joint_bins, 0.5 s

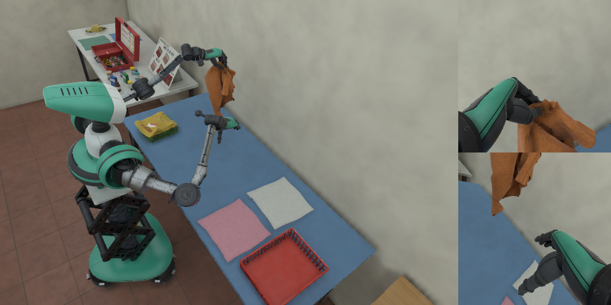R joints 78 58 -42 103 74 -81 17, 540 -238 439, 16 6 -99, 92 36 17, 96, tips 15 -12 123, 21 105 124, 4 106 125, -13 107 122, -28 103 103. L joints 100 5 -38 57 27 -71 24, 701 41 630, 57 -9 -82, -81 13 -57, 3, tips 16 -35 125, 22 -53 127, 3 -53 127, -13 -48 122, -28 -49 109. Torso joints 305. Base. Camera -135 -1112 1395, 45 55 -70, 82 -57 7

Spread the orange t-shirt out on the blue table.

128 127 128 128 128 128 128 255 128 128 128 128 128 128 128 128 128 128 128 128 128 128 128 128 128 128 128 128 128 128 0 128 128 128 128 128 128 128 128 128 128 128 128 128 128 128 128 119 79 125
